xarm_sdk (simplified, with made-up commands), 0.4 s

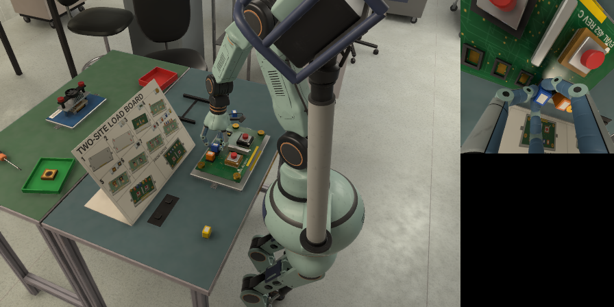R 280 -154 58, 3 12 -99, 17 98 12, 14, tips 0 -5 144, 19 5 144, -18 7 144. Base. Camera 11 847 987, 15 -71 -68, -98 -22 1
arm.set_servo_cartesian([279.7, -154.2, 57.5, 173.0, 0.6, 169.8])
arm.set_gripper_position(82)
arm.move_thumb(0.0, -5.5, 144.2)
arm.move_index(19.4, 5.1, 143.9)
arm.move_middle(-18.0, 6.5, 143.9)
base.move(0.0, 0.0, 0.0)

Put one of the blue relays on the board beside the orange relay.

arm.set_servo_cartesian([280.5, -148.9, 55.8, 173.0, 0.4, 169.9])
arm.set_gripper_position(116)
arm.move_thumb(0.0, -9.5, 144.0)
arm.move_index(22.6, 7.0, 144.0)
arm.move_middle(-21.0, 8.5, 144.2)
base.move(0.1, 0.2, 0.0)
